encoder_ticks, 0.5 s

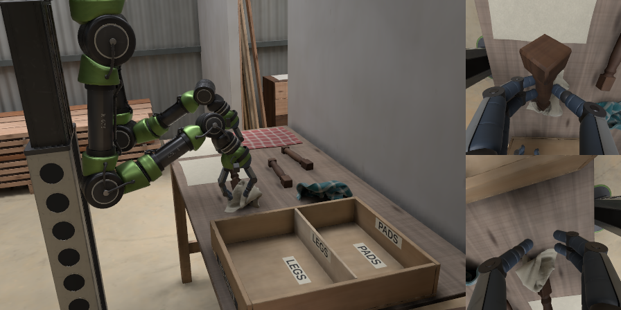R joints -13 -16 131 -15 -77 -160, 406 -177 111, 0 -1 -100, -99 17 0, 32, tips 0 -25 145, 12 24 147, -12 25 146. L joints -22 -4 127 -12 -85 -165, 448 96 152, 0 0 -100, 100 -7 0, 21, tips 0 21 145, 12 -19 146, -12 -15 145. Torso joints 704. Base. Camera 100 -1339 685, 23 91 -35, 96 -26 -4
1905,1867,3535,1881,1170,232,32,0,-25,145,12,24,147,-12,25,146,1797,2004,3495,1916,1082,170,21,0,21,145,12,-19,146,-12,-15,145,704,0,0,2048

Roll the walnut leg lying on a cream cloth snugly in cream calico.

1815,1887,3479,1849,1189,295,15,0,-15,145,12,15,147,-12,17,146,1798,2003,3496,1918,1084,168,7,0,3,137,12,-2,140,-12,-4,141,704,0,0,2048
